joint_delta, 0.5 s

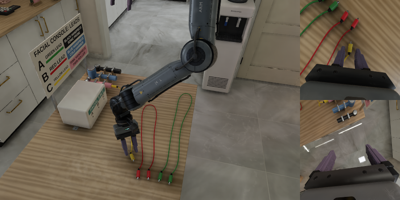R joints 30 -14 -24 77 18 -103 92, 565 13 386, 8 11 -99, 99 14 10, 94. L joints -23 21 15 68 -16 -69 -31, 111 541 36, -37 26 -89, 57 82 0, 32. Torso joints 772. Base. Camera -256 948 816, 41 -61 -67, -83 -56 0

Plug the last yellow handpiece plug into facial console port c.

L521508482441514538497500 B500500500
